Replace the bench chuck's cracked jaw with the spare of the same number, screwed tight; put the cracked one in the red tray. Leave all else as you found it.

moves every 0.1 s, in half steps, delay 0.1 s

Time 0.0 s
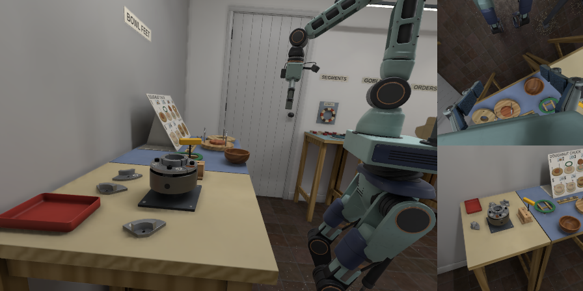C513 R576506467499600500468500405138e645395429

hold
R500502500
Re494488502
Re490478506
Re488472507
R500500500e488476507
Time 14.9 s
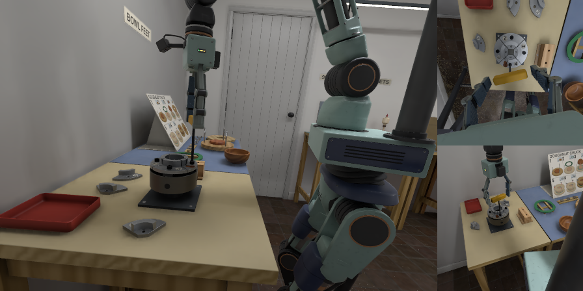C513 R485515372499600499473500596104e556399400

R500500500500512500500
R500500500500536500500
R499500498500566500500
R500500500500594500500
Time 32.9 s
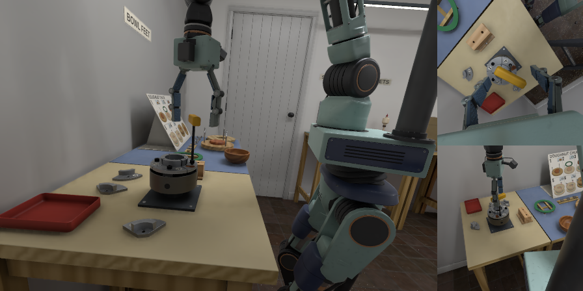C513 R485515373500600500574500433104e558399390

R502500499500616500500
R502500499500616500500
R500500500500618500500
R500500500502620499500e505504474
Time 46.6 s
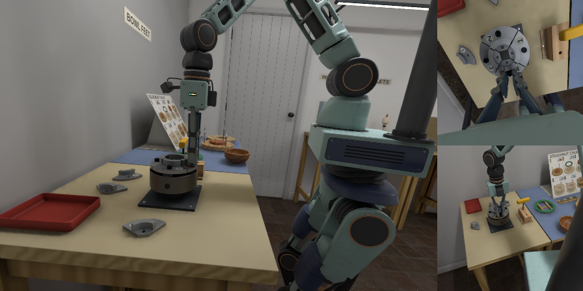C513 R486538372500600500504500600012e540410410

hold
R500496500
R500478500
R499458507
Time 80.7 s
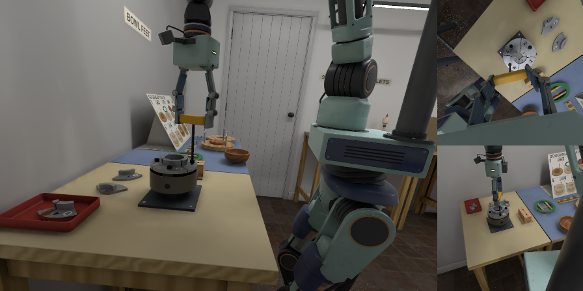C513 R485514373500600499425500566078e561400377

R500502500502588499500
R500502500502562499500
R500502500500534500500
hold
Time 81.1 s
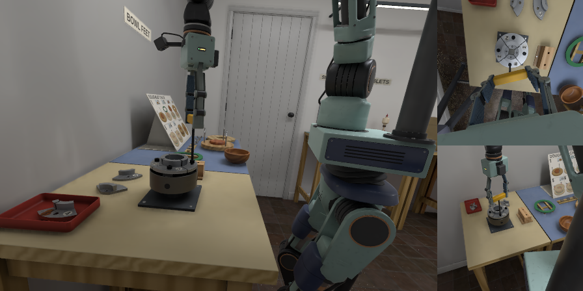C513 R485514373500600500473500596078e561401374

hold
R500502500500500500525
hold
hold
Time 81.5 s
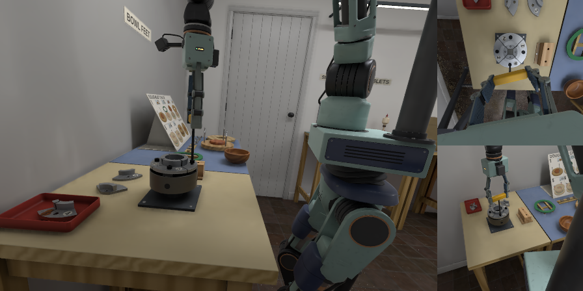C513 R485515373500600500476500597085e561401374

hold
hold
hold
R500500500500494500500
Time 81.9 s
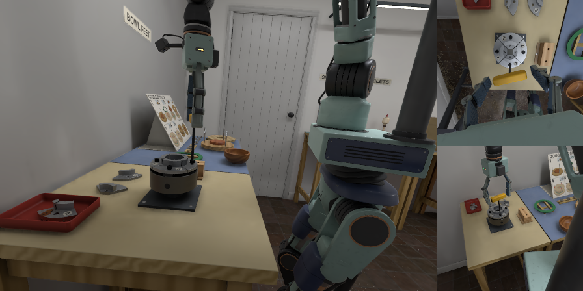C513 R485515373500600500476500597104e561401374

R500500500500472500500
R500500500500444500500
R500500500500414500500
R500500500500392500500
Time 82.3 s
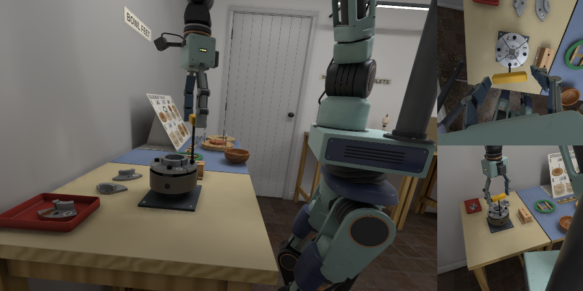C513 R485515373500600500448500585104e561401376

R500500500498384501500
R500498500498384501500
R500498500500382500500
R500500500500384500500
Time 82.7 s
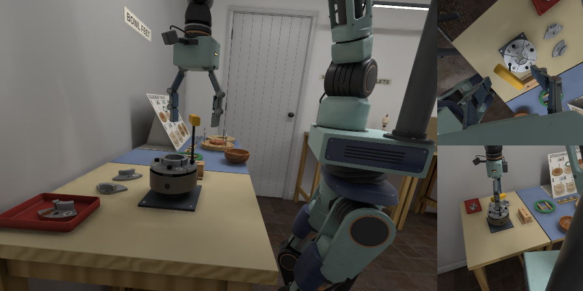C513 R485515373500600500401500516104e560399382

R500500500499382498500
R500500500499382498500
R500500500498384501500
R500500500498382501500
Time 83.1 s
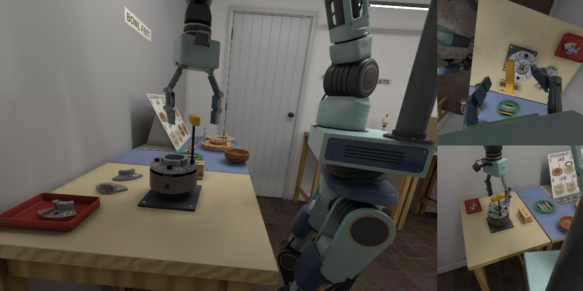C513 R485515373500600500425500433104e559399386

R502500499500380500500
R500500500500382500500
R500500500499382498500
R500500500499382498500e496500510
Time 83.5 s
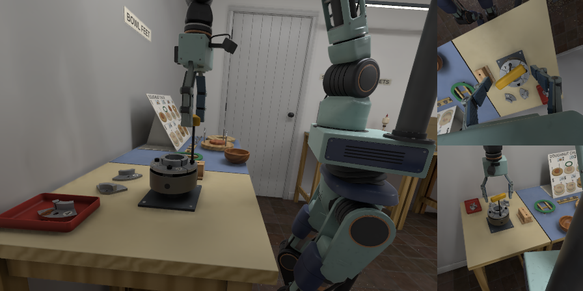C513 R485514373500600500517500401104e558399391

R500500500500384500500
R501500497498382501500
R500500500498384501500
R501500502500384500500
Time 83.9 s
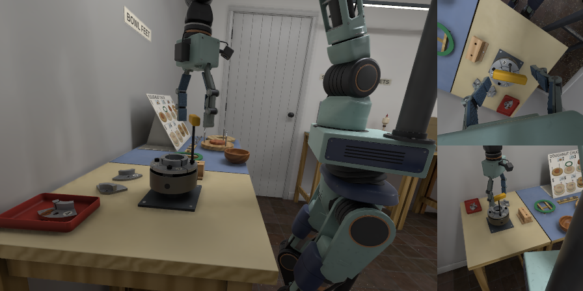C513 R485514372500600500581500442104e557399394

R500500500500382500500
R500500500500382500500
R500500500500384500500
R500500500499384498500
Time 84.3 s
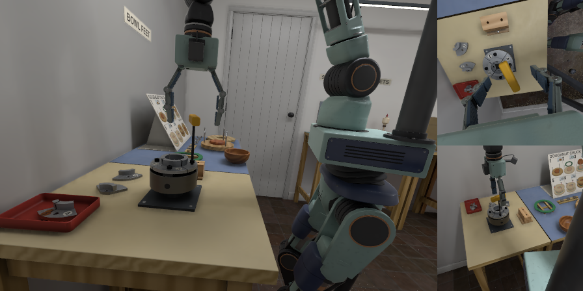C513 R485514373500600500596500526104e556399398

R500500500499382498500
R500500500500384500500
R502498499498382501500
R500498500498386501500
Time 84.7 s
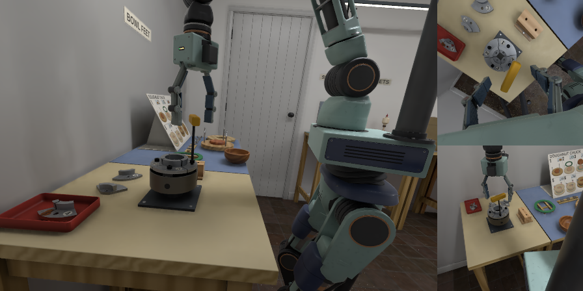C513 R485514372500600500540500591104e555400403

R500500500500404500500e496502512
R500502500500430500500
R499500498500460500500
hold
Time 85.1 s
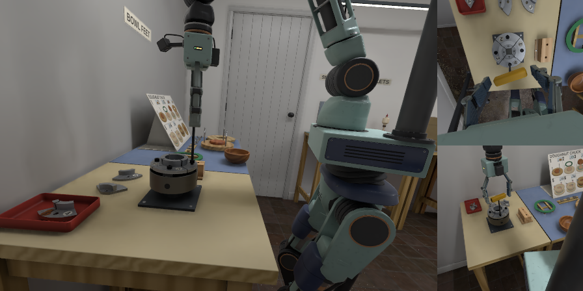C513 R485514372500600500477500597104e554400405

R500500500
hold
R500500500500500500460
R500500500500500500460
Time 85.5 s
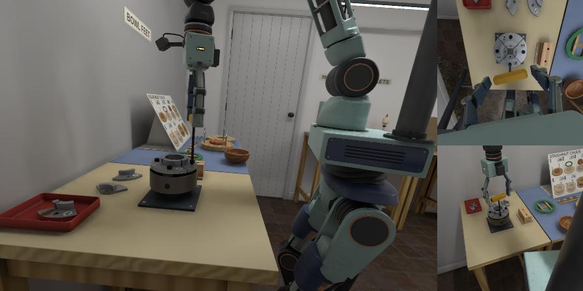C513 R485514372500600500475500597103e554400405

R500500500500500500460
R500500500500500500460
R500500500500500500460
R500500500500500500490
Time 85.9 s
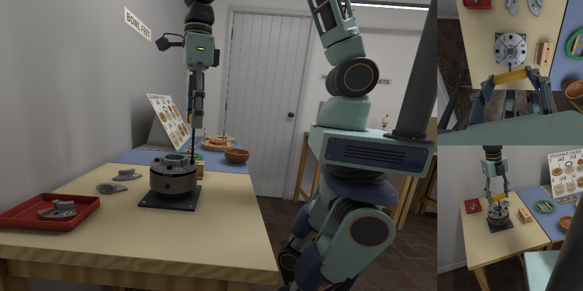C513 R485514372500600500475500597079e554400405

R500500500500500500490
R500500500500500500490
R500500500500504500500
R500500500500528500500
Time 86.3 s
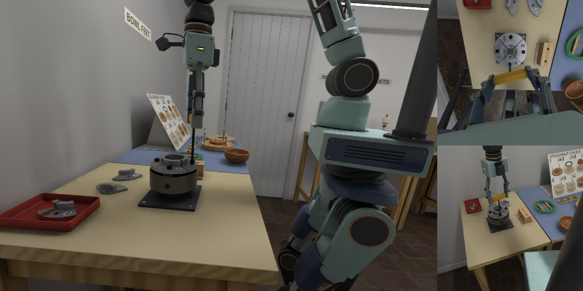C513 R485514372500600500476500597078e554400405

R500500500500556500500
R500500500500584500500
R500500500500608500500
R500502500500616500500
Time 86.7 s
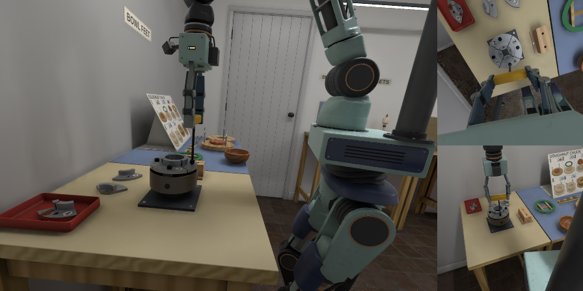C513 R485514372500600500536500593078e555399402

R500502500502618499500
R500502500502618499500
R500502500502618499500
R502502499502618499500
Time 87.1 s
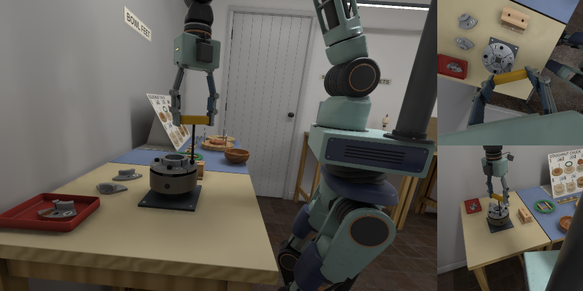C513 R485514372500600499595500532078e556399398

R502502499502620499500
R503502501502618499500
R501502502502618499500
R501502502501616497500
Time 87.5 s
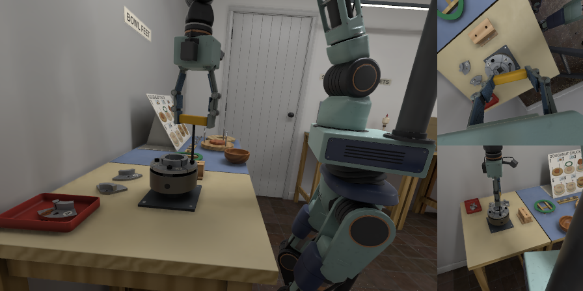C513 R485514372499600500584500446078e557398394

R501502502501618497500e503502475
R503502501502616499500
R502502499502618499500
R502502499501618497500
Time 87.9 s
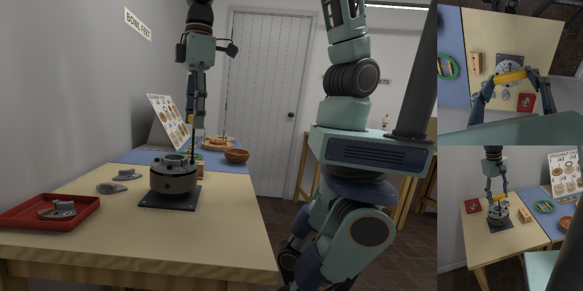C513 R485514372499600500511500401078e559398390

R502502499501618497500
R502502499501616497500
R502502499499618498500
R502502499499618498500
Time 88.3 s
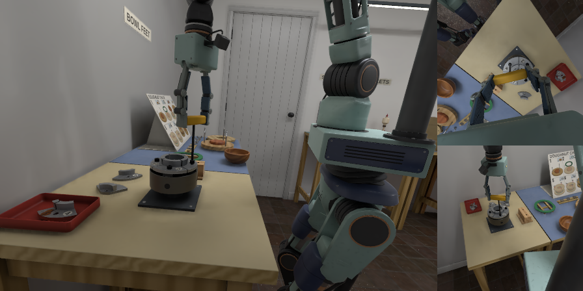C513 R485514372499600500429499429078e560399386

R502502499501616497500
R502502499501616497500
R502502499499616498500
R502502499499616498500
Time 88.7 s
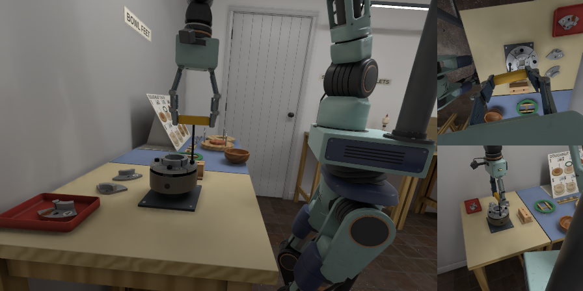C513 R485515373499600500401499511078e560399382

R502502499499616498500e503506471
R501502497502618499500
R503502497502614499500
R501502497500596500500
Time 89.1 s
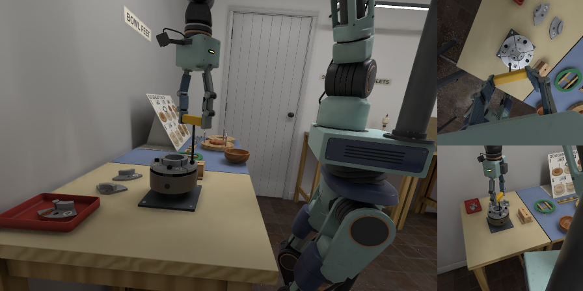C513 R485515372499600501444499583078e562400375

R500502500499572498500
R500502500499538498500
hold
R502502499
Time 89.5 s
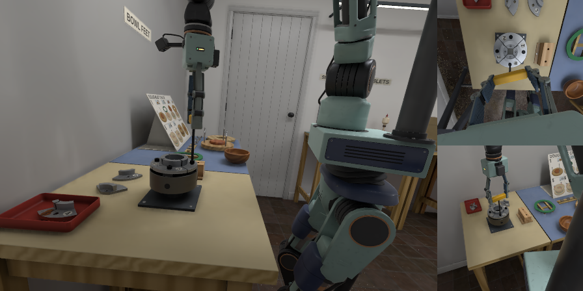C513 R485515373500600500476500597078e562401373

hold
R501502497499500498525
hold
hold
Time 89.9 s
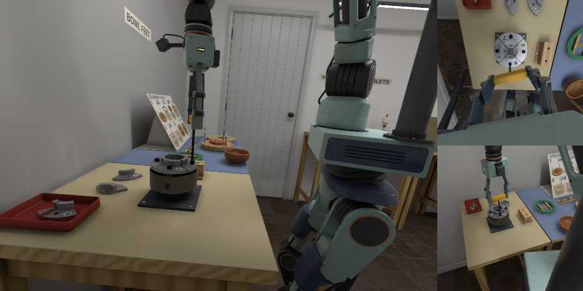C513 R485515372500600500476500597090e562401373

hold
hold
hold
R498500501500494500500
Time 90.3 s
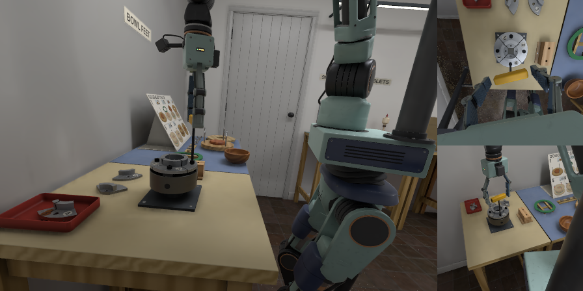C513 R485515372500600500476500597104e561401373

R499500503500472500500
R501500502500444500500
R500500500500416500500
R500500500498392501500
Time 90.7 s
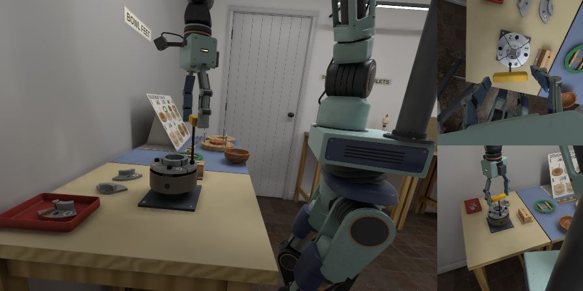C513 R485515372500600500440500580104e561401376

R500500500498386501500
R500500500498384501500
R500500500500384500500
R500500500500382500500
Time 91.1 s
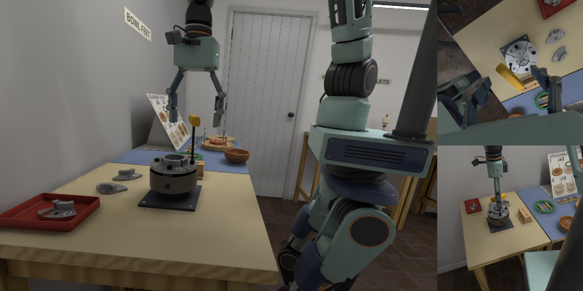C513 R485515372500600500400500504104e560399382

R500498500500384500500
R500498500497382499500
R500500500497382499500
R500502500500382500500
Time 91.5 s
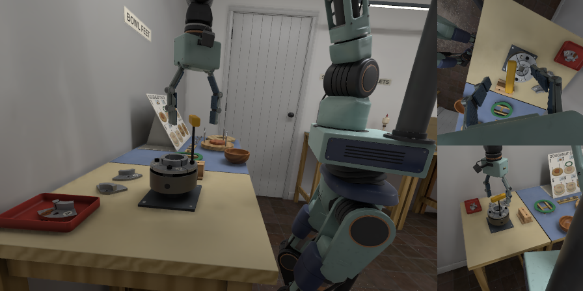C513 R485515372500600500433500425104e559399386

R500500500500382500500
R500500500500384500500
R498500501498382501500
R500500500499384498500
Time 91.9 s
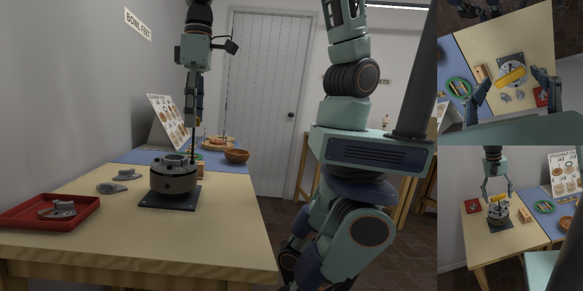C513 R485515372500600500517500401104e558399390

R500500500500384500500
R500500500500384500500e497500510
R501500502500382500500
R500500500499382498500
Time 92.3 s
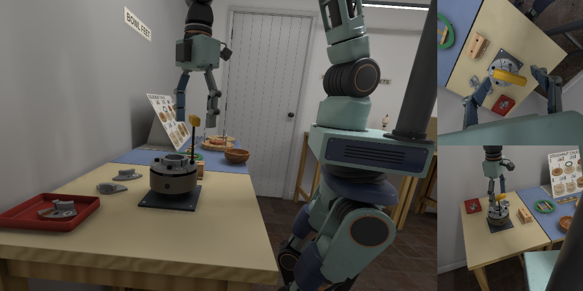C513 R485515372500600500587500451104e557399393

R500502500499384498500
R500500500498382501500
R500500500498384501500
R500500500500384500500
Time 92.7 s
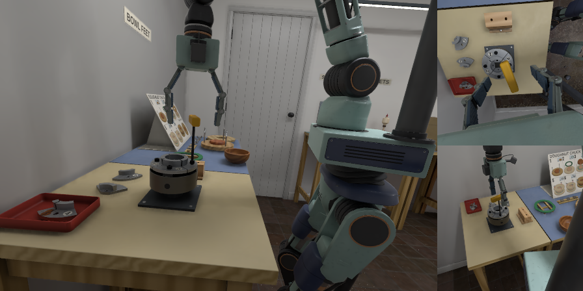C513 R485515372500600500588500547104e556399398

R500500500500384500500
R500500500500384500500
R500500500499382498500
R500500500499386498500
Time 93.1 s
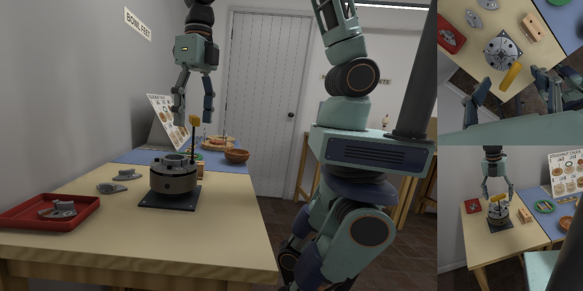C513 R485515372500600500529500596104e554400402

R500500500498406501500
R500500500498430501500
R500500500500462500500
hold
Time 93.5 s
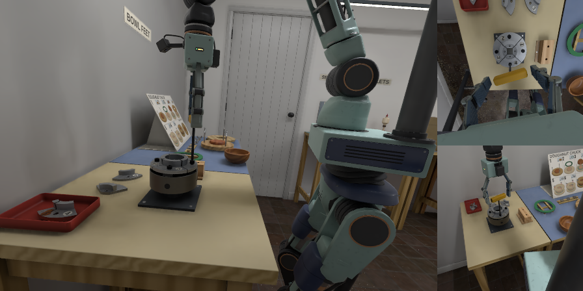C513 R485515372500600500476500597104e553400406

hold
hold
R500500500500500500460
R500500500500500500460
R500500500500500500460
